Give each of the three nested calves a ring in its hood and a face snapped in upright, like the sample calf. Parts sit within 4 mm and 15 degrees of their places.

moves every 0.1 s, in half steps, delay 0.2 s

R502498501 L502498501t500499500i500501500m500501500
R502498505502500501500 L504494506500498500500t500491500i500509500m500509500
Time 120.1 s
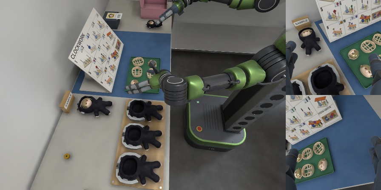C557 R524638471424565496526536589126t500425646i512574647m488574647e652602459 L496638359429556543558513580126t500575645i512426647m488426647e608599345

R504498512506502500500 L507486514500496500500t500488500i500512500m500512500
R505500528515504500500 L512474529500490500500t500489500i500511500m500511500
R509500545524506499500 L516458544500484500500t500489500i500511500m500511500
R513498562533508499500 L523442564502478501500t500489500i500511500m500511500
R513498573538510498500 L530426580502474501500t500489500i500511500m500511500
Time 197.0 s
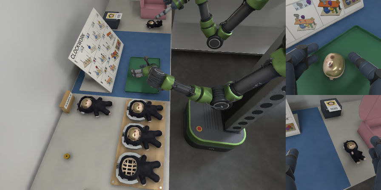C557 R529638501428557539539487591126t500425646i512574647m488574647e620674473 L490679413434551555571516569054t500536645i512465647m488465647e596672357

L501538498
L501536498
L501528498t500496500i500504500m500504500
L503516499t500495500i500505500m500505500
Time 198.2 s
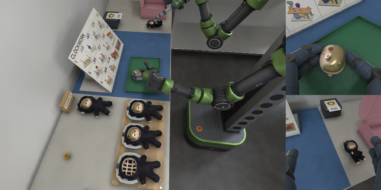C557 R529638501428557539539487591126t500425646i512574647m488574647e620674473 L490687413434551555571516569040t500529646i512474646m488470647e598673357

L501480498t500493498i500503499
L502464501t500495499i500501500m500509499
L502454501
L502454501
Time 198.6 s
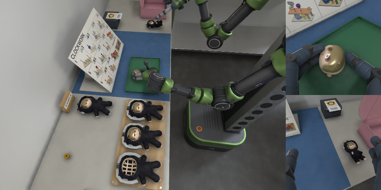C557 R529638501428557539539487591126t500425646i512574647m488574647e620674473 L490686412434551555571516569037t500528645i512476646m488470647e598673357

L503462499
L503478499
hold
hold
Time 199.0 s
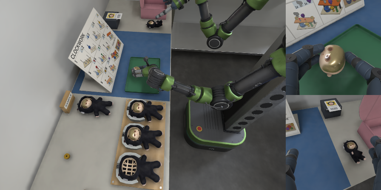C557 R529638501428557539539487591126t500425646i512574647m488574647e620674473 L490680413434551555571516569038t500528645i512476646m488470647e596672357

hold
L500496489500494500500
L501492477500488500500
L502490453500476500500
L502486434500464500500
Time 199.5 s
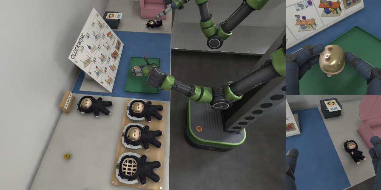C557 R529638501428557539539487591126t500425646i512574647m488574647e620674473 L490679412434551555570516569038t500528645i512476646m488470647e596672357

L500484418500454500500
L500482411500450500500
L500480407500448500500
L499480404500448500500
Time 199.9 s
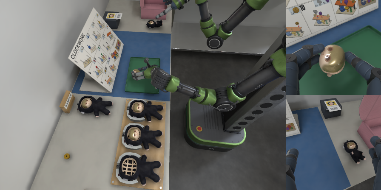C557 R529638501428557539539487591126t500425646i512574647m488574647e620674473 L489677403426552543558516580038t500528645i512476646m488470647e602674355

L499480404500448500500
L498480406499448502500
L498482406499448502500
L498482406499448502500
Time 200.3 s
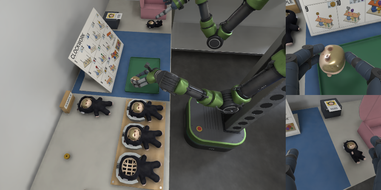C557 R529638501428557539539487591126t500425646i512574647m488574647e620674473 L489674387417552520532516593038t500528645i512476646m488470647e608676353

L498482406500446500500
L496480405500446500500
L496480405500446500500
L497482403499448502500
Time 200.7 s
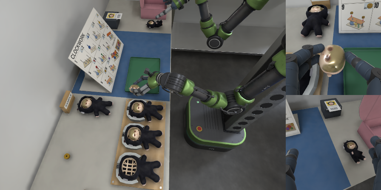C557 R529638501428557539539487591126t500425646i512574647m488574647e620674473 L488671371415552495504516599038t500528645i512476646m488470647e613677352

L497486403499448502500t500494499i500502500m500509498
L497490403500448500500t500495499
L494492404500446500500i500501500
L495496403500446500500
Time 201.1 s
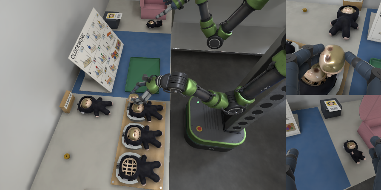C557 R529638501428557539539487591126t500425646i512574647m488574647e620674473 L487669355420552470475516596038t500528645i512476646m488470647e613677352

L495496403499446502500
L495498403499448502500m500508498
L495498403500448500500
L493498402500448500500
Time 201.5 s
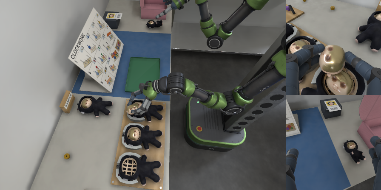C557 R529638501428557539539487591126t500425646i512574647m488574647e620674473 L486668339432552448448516584038t500528645i512476646m488470647e610677352

L493498402500448500500m500509498
L493498402498448499500
L494498400498448499500t500493499i500502499
L494498400500448500500t500492498i500503499m500510497
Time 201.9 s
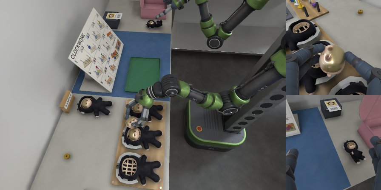C557 R529638501428557539539487591126t500425646i512574647m488574647e620674473 L485668323450552431426516566038t500528645i512476646m488471647e604675351

L494498400499446502500
L494498400499446502500
L494502400500448500500
L493504397500448500500m500511498
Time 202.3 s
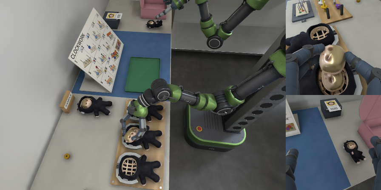C557 R529638501428557539539487591126t500425646i512574647m488574647e620674473 L485668306472552419410516541037t500528645i512477646m488471647e595671349

L494506400500450500500
L494508404500452500500
L496506422500462500500
L498504443500472500500
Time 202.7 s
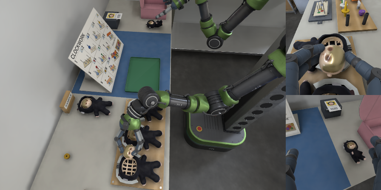C557 R529638501428557539539487591126t500425646i512574647m488574647e620674473 L484669292494552415403516517037t500528645i512477646m488471646e584666345

L501502468
Lt500495499i500501500m500509498
hold
hold
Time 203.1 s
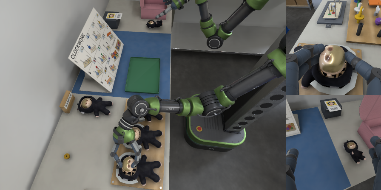C557 R528638500428557539539487591126t500425646i512574647m488574647e620674473 L483670279513552416401516495037t500528645i512477646m488471647e576660341

hold
L500506500
L502514501
L502524501
L502528501
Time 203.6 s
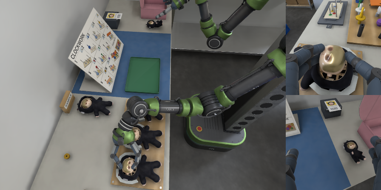C557 R529638500428557539539487591126t500425646i512574647m488574647e620674473 L483670278513552416402516495038t500528645i512476646m488471647e576660341

L502526501
L502518501t500496499i500501500m500506499
L504508502t500499500i500501500m500502500
Lt500501500i500499500m500499500
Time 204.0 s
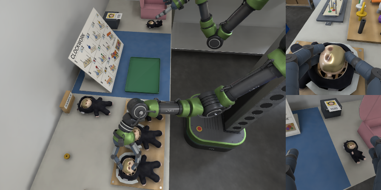C557 R529638500428557539539487591126t500425646i512574647m488574647e620674473 L483675278513552416402517495038t500528645i512476646m488471647e577661341

L506498500t500502500i500498500m500498500
L504494500t500503500i500496500m500497500
L504486500t500504500i500495500m500496500
L502474501t500507500i500490500m500493500
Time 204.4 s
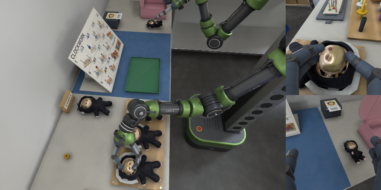C557 R529638501428557539539487591126t500425646i512574647m488574647e620674473 L483676278513552416401516495040t500530645i512476646m488469647e577661341

L502464501i500491500m500496500
L502462501
L502472501
hold
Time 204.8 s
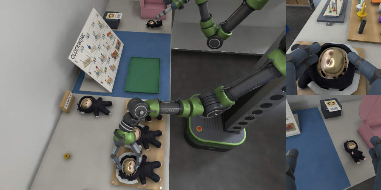C557 R529638500428557539539487591126t500425646i512574647m488574647e620674473 L484673278513552416401516495053t500536645i512467646m488464647e577661341

hold
hold
hold
L513496501
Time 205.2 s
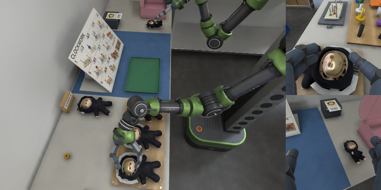C557 R529638500428557539539487591126t500425646i512574647m488574647e620674473 L484670278513552416401516495056t500537645i512465646m488464647e576660341

L523494501
L542494504
L552494505
L552498505
L546504504
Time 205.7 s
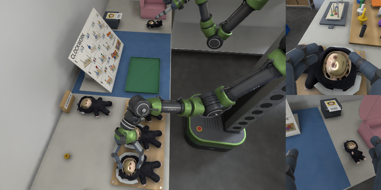C557 R529638500428557539539487591126t500425646i512574647m488574647e620674473 L486669279513552416402516495056t500537645i512465646m488464647e578662341

L529512503
L516516502
L508520501
L504522502
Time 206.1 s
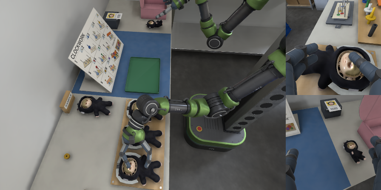C557 R529638501428557539539487591126t500425646i512574647m488574647e620674473 L494670279513552416401516495056t500537645i512465646m488464647e584666342

L502522501
L502520501
L502518501501500498500
Lt500502501
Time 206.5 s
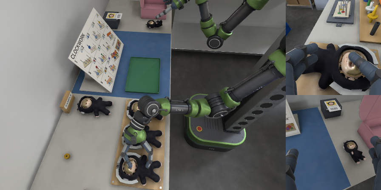C557 R529638501428557539539487591126t500425646i512574647m488574647e620674473 L494672279513551415401515494055t500536645i512465646m488464647e586667343

Lt500503501
hold
Lt500504501
hold
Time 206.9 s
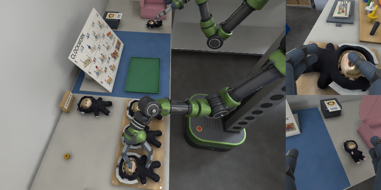C557 R529638501428557539539487591126t500425646i512574647m488574647e620674473 L494672279512551415401514494054t500536645i512465646m488464647e586667343

L503504499
L503486499
L503476499t500504501
L503472499t500503500
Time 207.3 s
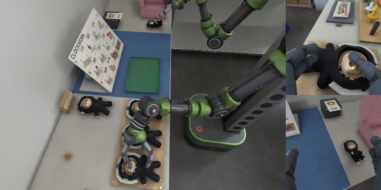C557 R529638501428557539539487591126t500425646i512574647m488574647e620674473 L494672279512551415401514494055t500537646i512465646m488464647e586667343

L507468499503504499500t500511500i500491501m500492500
L513460499503510499500t500509499i500490501m500491500
L525456497506518500500t500505499
L538452497511526500500
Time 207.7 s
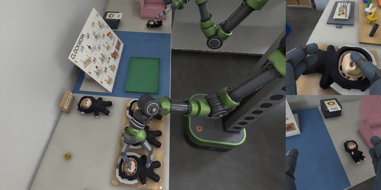C557 R528638500428557539539487591126t500425646i512574647m488574647e620674474 L494669279513552415401516495061t500542646i512463646m488463647e585666342

L549452492513534501500
L555452493514540502500
L557454493514542502500
L554456495514540502500
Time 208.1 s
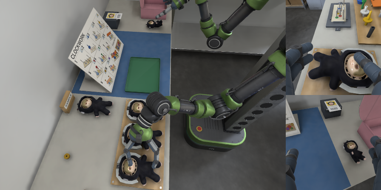C557 R529638501428557539539487591126t500425646i512574647m488574647e620674474 L499662279502556417402516508074t500547645i512455647m488455647e590669341

L545464495511534500500
L534472497508526501500
L522482499504516500500
hold
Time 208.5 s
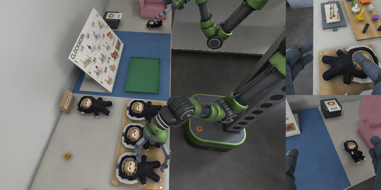C557 R529638500428557539539487591126t500425646i512574647m488574647e620674473 L507655278483562423406513531074t500547645i512455647m488455647e597671338

L506496500502504501500
hold
hold
hold
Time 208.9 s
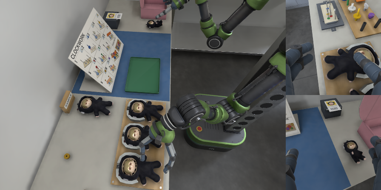C557 R529638500428557539539487591126t500425646i512574647m488574647e620674473 L509653278478564426408513538074t500547645i512455647m488455647e598672337

hold
hold
hold
hold
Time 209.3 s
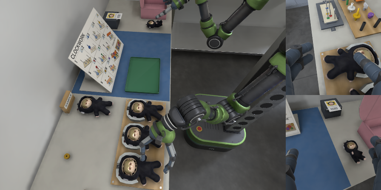C557 R529638500428557539539487591126t500425646i512574647m488574647e620674473 L510653278477564427409512539074t500547645i512455647m488455647e599672337

hold
hold
hold
hold
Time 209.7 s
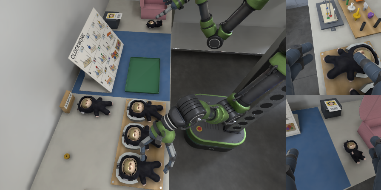C557 R529638500428557539539487591126t500425646i512574647m488574647e620674473 L510653278477564427409512539074t500547645i512455647m488455647e599672337

done
